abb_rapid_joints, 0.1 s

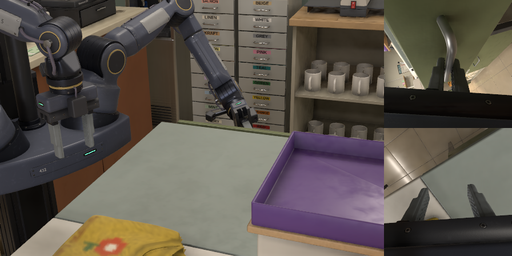R joints -13 23 9 99 -24 67 34, 432 -119 288, 0 0 -100, 1 100 0, 59. L joints 100 57 40 97 44 45 -73, 381 481 77, 84 -41 -34, -18 38 -91, 10. Torso joints 467. Base. Camera 1350 -613 760, -69 61 -40, 68 74 -4
T_ROB_R: MoveAbsJ [-13.2,23.3,9.5,99.4,-24.3,67.3,33.9], vmax, fine, tool0;
T_ROB_R: g_MoveTo 59.0;
T_ROB_L: MoveAbsJ [99.9,57.3,40.2,97.1,43.8,45.3,-72.6], vmax, fine, tool0;
T_ROB_L: g_MoveTo 9.8;
Set_torso [467.2];
Set_base [0.0,0.0,0.0];

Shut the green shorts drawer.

T_ROB_R: MoveAbsJ [-13.2,23.3,9.5,99.4,-24.2,67.3,33.9], vmax, fine, tool0;
T_ROB_L: MoveAbsJ [99.1,58.2,41.5,100.4,45.0,41.4,-74.7], vmax, fine, tool0;
T_ROB_L: g_MoveTo 0.0;
